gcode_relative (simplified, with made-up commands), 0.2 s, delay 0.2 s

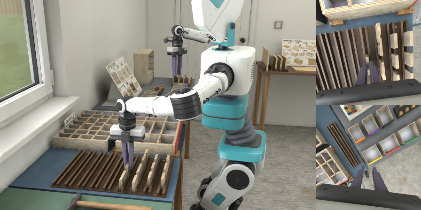R 400 -379 239, 0 0 -100, -45 -89 0, 30. L 351 423 34, 0 0 -100, -98 -20 0, 9. Base. Camera -151 1438 666, 33 -89 -32, -94 -35 0

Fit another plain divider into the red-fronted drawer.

T2 G91 G1 X-0.3 Y-7.2 Z33.5 A0.0 B-0.1 C-1.3 S0.0
